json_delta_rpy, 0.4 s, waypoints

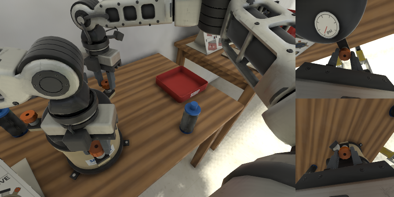R 511 -101 201, 0 0 -100, -78 -62 0, 35. L 299 -13 200, -1 0 -100, -46 -89 0, 34. Base. Camera 112 -39 508, 62 -34 -70, -48 -88 0

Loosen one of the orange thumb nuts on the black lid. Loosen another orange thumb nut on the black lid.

{"right": {"position": {"x": 0.0, "y": -0.1, "z": 3.0}, "rotation": {"roll": 0.1, "pitch": 0.1, "yaw": 55.7}, "grip": 0.22}, "left": {"position": {"x": 0.9, "y": -0.4, "z": 2.8}, "rotation": {"roll": 0.2, "pitch": -0.5, "yaw": 56.1}, "grip": 0.22}, "base": {"forward": -0.2, "left": 0.0, "turn_left": 0.0}}
